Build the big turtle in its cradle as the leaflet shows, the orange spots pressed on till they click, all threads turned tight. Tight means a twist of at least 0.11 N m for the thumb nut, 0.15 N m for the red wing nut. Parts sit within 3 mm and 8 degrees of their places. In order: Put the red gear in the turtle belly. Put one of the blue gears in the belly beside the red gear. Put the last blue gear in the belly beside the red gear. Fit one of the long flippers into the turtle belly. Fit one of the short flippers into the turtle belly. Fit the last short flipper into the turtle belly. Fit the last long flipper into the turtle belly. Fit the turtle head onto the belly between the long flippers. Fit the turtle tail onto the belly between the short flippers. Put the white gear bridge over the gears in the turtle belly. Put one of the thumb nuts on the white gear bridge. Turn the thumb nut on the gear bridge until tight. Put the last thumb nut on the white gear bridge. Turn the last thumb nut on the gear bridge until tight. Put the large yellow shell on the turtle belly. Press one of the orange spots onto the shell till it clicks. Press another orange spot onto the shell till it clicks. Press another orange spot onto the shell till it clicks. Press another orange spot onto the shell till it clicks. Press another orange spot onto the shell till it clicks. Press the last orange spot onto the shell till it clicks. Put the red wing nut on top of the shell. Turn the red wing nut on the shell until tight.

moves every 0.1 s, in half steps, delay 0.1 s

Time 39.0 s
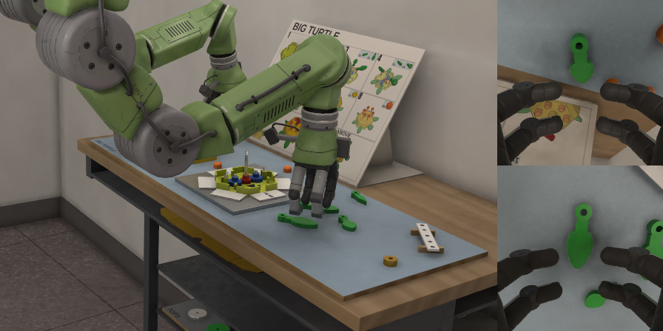C519 R531627559500600500530500595035t518474630i518526631m482525631r482474631e470585516 L495626687517596524419500558032t518525631i518476630m482476631r482524631e430576618

hold
R499510498500502500500
R501520498500504500500
R501526498
R498528499500502500500
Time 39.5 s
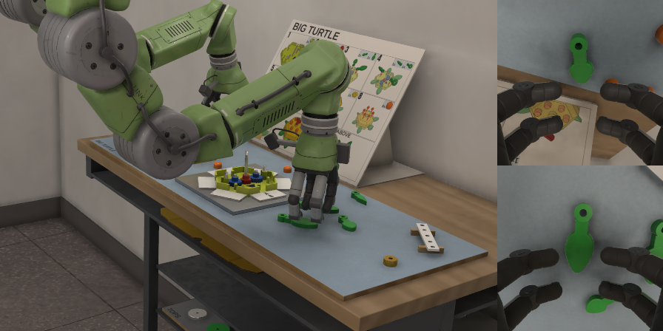C519 R531631559500600500532500595035t518474630i518526631m482525631r482474631e469586515 L495626687517596524419500558032t518525631i518476630m482476631r482524631e430576618

R498522499
R499512498
R499504498
hold
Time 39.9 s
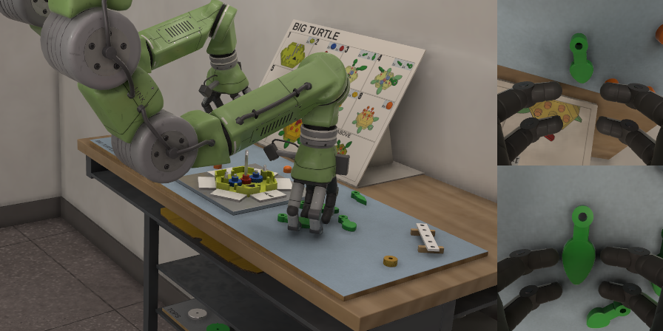C519 R531635559500600500533500595035t518474630i518526631m482525631r482475631e469587515 L495626687517596524419500558032t518525631i518476630m482476631r482524631e430576618

hold
Rt500507500i500495500m500495500r500505500
hold
Ri500495500m500495500r500505500
Rt500499500i500498500m500495500r500505500
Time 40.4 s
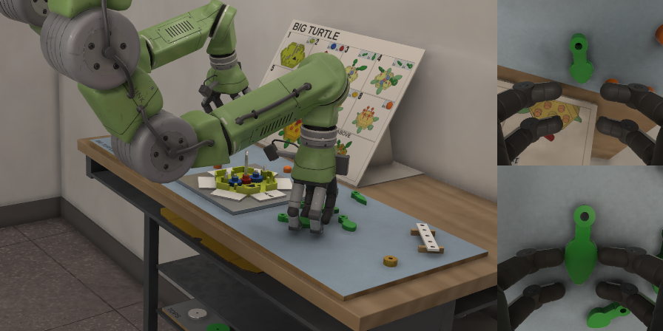C519 R531635559500600500533500595027t518480631i518523631m482522631r482478630e469587515 L495626687517596524419500558032t518525631i518476630m482476631r482524631e430576618

Rt500497500i500500501m500495500r500505500
Rt500499499i500496499m500497499r500502499
Rt500504497i500491496m500493496r500506496
Rt500510496i500484493m500488493r500512493
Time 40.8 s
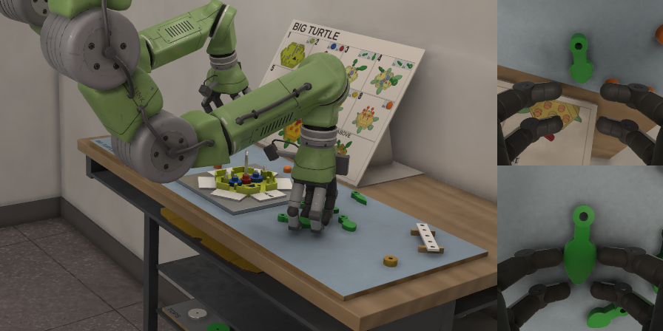C519 R531635559500600500533500595027t518478630i518522630m482517630r482483630e469587515 L495626687517596524419500558032t518525631i518476630m482476631r482524631e430576618

Rt500510496i500485493m500488494r500513494
Rt500510496
Rt500511496i500485494m500496499r500505499
Rt500510496m500497500r500502500
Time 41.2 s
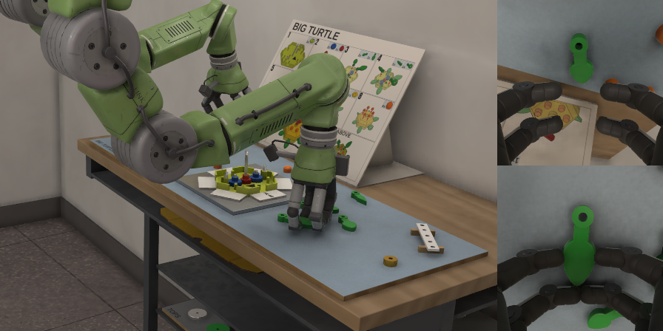C519 R531635558500600500533500595023t518480630i518520630m482507625r482493625e469587515 L495626687517596524419500558032t518525631i518476630m482476631r482524631e430576618

Rt500509496i500486494m500498500r500501500
Rt500507497i500488495m500501501r500499501
R498492499t500504498i500492497m500505502r500495502
R498478499t501500500i500499500m500510505r500490505
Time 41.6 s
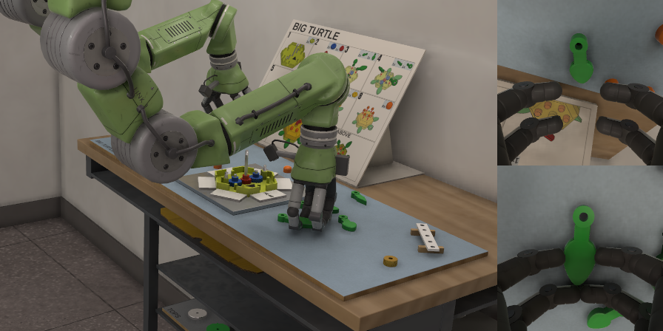C519 R531634559500600500533500594024t518480631i518520630m482508626r482492626e469587515 L495626687517596524419500558032t518525631i518476630m482476631r482524631e430576618

R498464516500494500500
R494454544500484500500t500502499i500498499m500505502r500495502
R493458571500474500500t499504498i500494498m500499499r500501499
R489474592500468500500t499506497i500491496m500494497r500506497
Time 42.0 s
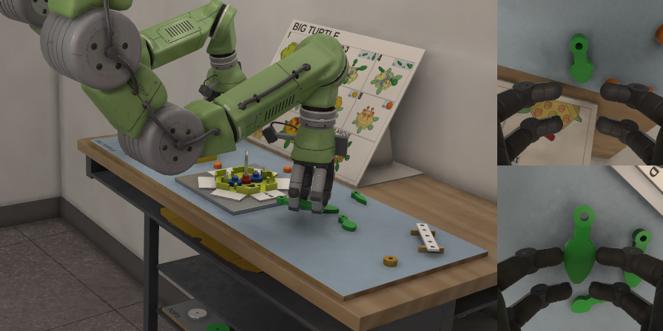C519 R530627565500600500525500597026t519479631i518521631m482515630r482484630e471585518 L495626687517596524419500558032t518525631i518476630m482476631r482524631e430576618

R486486602500464500500t500508496i500487494m500491495r500509495
R486490602502464501500t500509496i500486494m500491496r500509496
R486494602502464501500
R486498602502462499500m500498500r500502500
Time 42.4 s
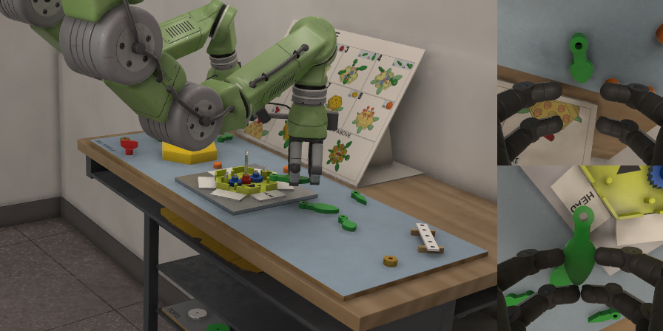C519 R528624587500600499498501600023t518480630i518520630m482507626r482493626e477580530 L495626687517596524419500558032t518525631i518476630m482476631r482524631e430576618

R489504582502470499500t500507497i500489495m500501501r500499501
R493514548502482501500t500506497i500491496m500503501r500497501
R497516520502492501500t500504498i500493497m500505502r500496502
R499508504t500503498i500494498m500505502r500495502
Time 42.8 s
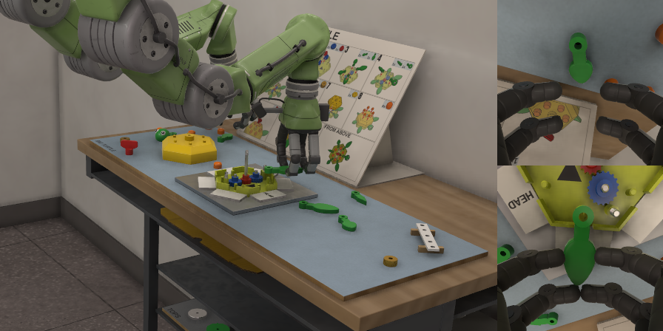C519 R526626603500600499479501598024t518480631i518520631m482508627r482491627e480575542 L495626687517596524419500558032t518525631i518476630m482476631r482524631e430576618

Rt500503499i500495499m500505503r500495503
R499500496502500499500i500496499m500503502r500496502
Ri500495498m500501501r500499501
Rt501504498i500493497m500499499r500501499
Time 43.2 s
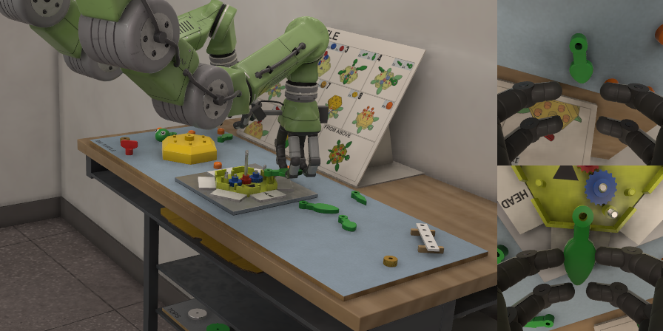C519 R526627603500600500479500598025t518480631i518520631m482513629r482486629e480575542 L495626687517596524419500558032t518525631i518476630m482476631r482524631e429576618

Rt501505498m500498499r500502499
Rt500506497i500491496m500497498r500503498
R501498496i500490495m500497498r500503498
hold
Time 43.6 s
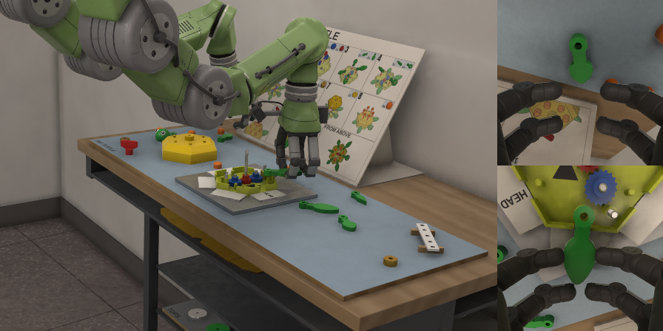C519 R526627603500600500479500598024t518480631i518520631m482511628r482488628e480575542 L495626687517596524419500558032t518525631i518476630m482476631r482524631e430576618

Ri500490496
Ri500491496r500501500
R499498498
L499500498
R499500498500504500500i500492497m500501501r500499501 L499508498
R499502498500508500500 L499518498
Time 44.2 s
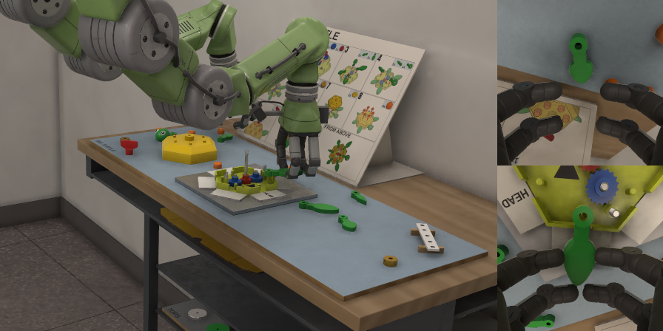C519 R526627603500600500479500598024t518480631i518520631m482510627r482490627e480575541 L495626687517596524419500558032t518525631i518476630m482476631r482524631e430576618

R499504498t500505498r500498501 L498526499
R499508498500502500500i500493497 L498526499
R499512498t500504498m500501500 L499520498
R499512498m500502501 L501512498
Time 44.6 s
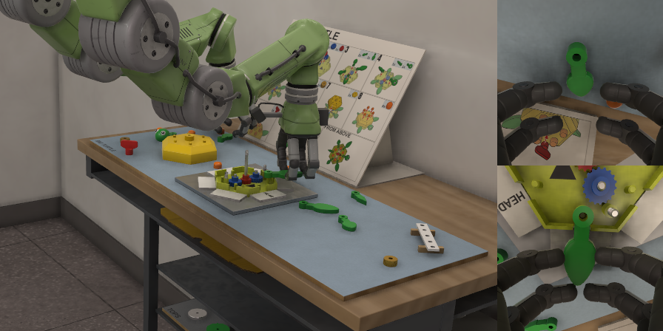C519 R526628603500600500483500599024t518480631i518520631m482510628r482489628e480576541 L495632687517596524419500558032t518525631i518476630m482476631r482524631e429576618

R499508496r500499501
R499506496m500501500r500499500 L499502498
R499504498
Rt501505498i500492497m500499499r500501499 Li500499501
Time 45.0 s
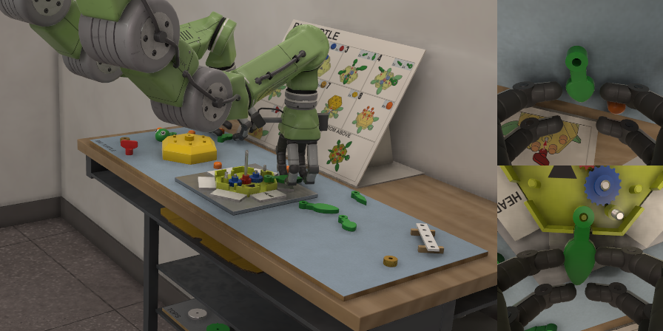C519 R526630603500600500483500599024t518480631i518520631m482512628r482488628e480576541 L495633688517596524419500558032t518524630i518477630m482476631r482524631e429577618

Ri499491496m500498499r500502499
Rt500506497i499490496m500497499r500503499 Lt500499500
hold
Rt500505498i500493497m500499500r500501500 Lt500497500i500502501m500503500r500497500
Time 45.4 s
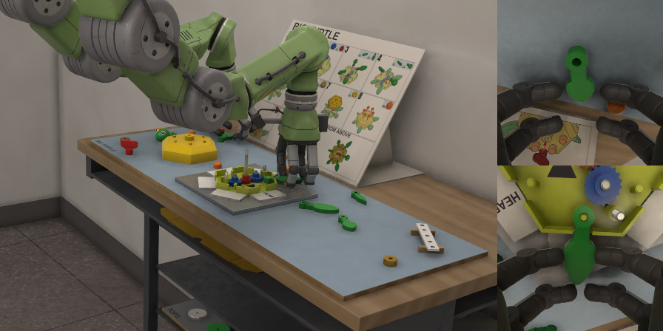C519 R526631603500600500483500599024t519480631i518520631m482511627r482489627e480576541 L495633688517596524419500558032t518524630i518476630m482476631r482524631e429577618

Rt500502499i500497499m500501500r500499500 Lt500492500i500508501m500505500r500495500
R501496498t500499500i500501500m500502500r500498500 Lt500496500i500504501r500495500
Rt500498500i500501500m500503500r500497500 Lt500497500i500505500m500505500r500495500
R499494498t500498500i500502500m500503501r500497501 Lt500503500i500500501m500505500r500495500
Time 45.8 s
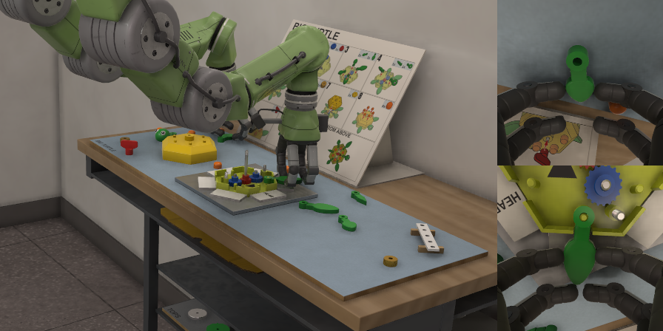C519 R526631603500600500483500599025t518479631i518521631m482510627r482490627e480576541 L495633687518596524419500558023t518519630i518480630m482480630r482520631e429577618

R499482496500504500500t500498500i500502500m500504501r500496501 Lm500505500r500495500
R506470485500512500500t500495500i500505500m500508501r500492501 Lt500500499i500504498m500502498r500497498
R524470451500540500500t500497500m500510502r500490502 Lt500494498i500511496m500508496r500492496
R543480414500570500500t500499500i500501500m500509502r500491502 L497498497t500490496i500516493m500512493r500488493
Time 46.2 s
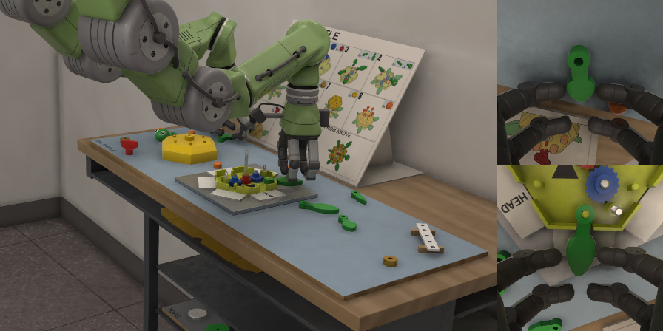C519 R527627601500600500487500599031t518476631i518523631m482515628r482485628e480576540 L495633687518596524419500558025t518521630i518480630m482485630r482515630e429577618

R550490396500584500500 L500482494t500490496i500514494m500512494r500488494
R551494392500588500500m500503501r500497501 L502464484t500491497i500513495m500506498r500493497
R549498393500588500500 L512454449t500494498i500508497m500499502r500501502
R546500396498588501500 L523458411500498500500t500495498i500508497m500498502r500502502
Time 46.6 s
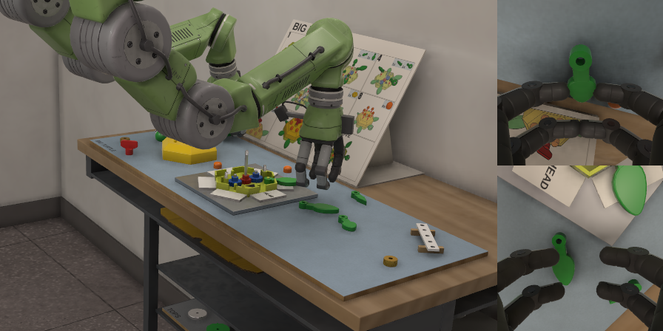C519 R537624581500600501544499590034t518475631i518525631m482523630r482477630e481580530 L495630686518595524419500558019t518518630i518483630m482493625r482506626e429577617

R544502396498588501500 L531470390500496500500i500509496m500499501r500501501
R540504403500582500500 L532484384500494500500
R528512431498560499500 L531492382i500508496
R515516463498534499500 L531494382499496502500
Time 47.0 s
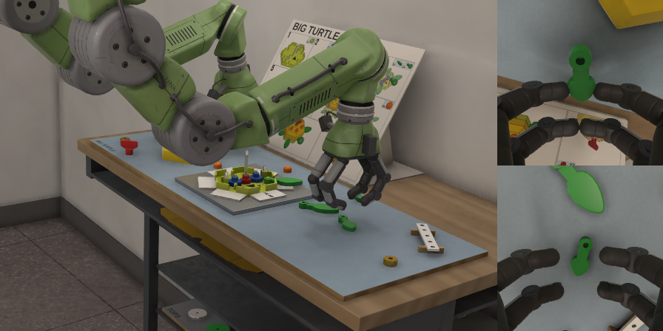C519 R546625559500600501590500545033t518475631i518525631m482524630r482476630e482583521 L501623665517595525417500556019t518518631i518483630m482492627r482508627e428580606

R506510485 L531496382498496501500
L532496384498496499500t500496498i500507497m500499501r500501501
R498500501 L530498384498496499500m500498501r500502501
R496500501500500500500 L529502390498496499500t500497498i500505498m500497501r500503501
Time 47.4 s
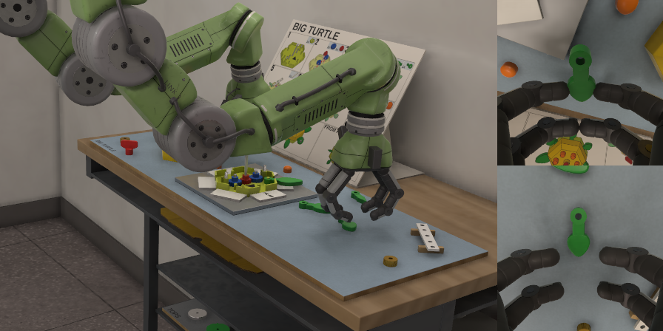C519 R549627554500600500595500530033t518475631i518525631m482524630r482476630e482583519 L508622639516595526416500554019t518518631i518483630m482492627r482508628e428582596

L520512422t500497499m500497501r500503501
R498498499 L509520459500498500500i500504499
L502516484
hold
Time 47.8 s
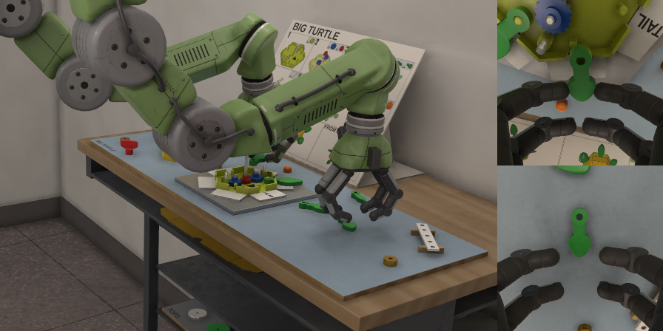C519 R549627554500600500595500530033t518475631i518525631m482524630r482476630e482584519 L513625622515595526414500552020t518519631i518483631m482489628r482511629e429583591

hold
L498498501498500499500i500505497
hold
hold
